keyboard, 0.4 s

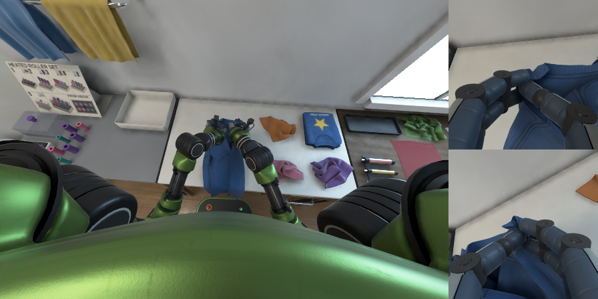R 67 582 389, 4 53 85, 90 35 -26, 0, tips 0 -6 145, 12 5 147, -12 5 145. L -35 585 393, 4 53 85, 97 18 -16, 0, tips 0 4 143, 12 -3 146, -12 -4 146. Base. Head 3 66. Camera 1600, 0 91 41, 100 0 0

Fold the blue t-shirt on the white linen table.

R> d2 f2 w17 k1 L> d2 w18 k1
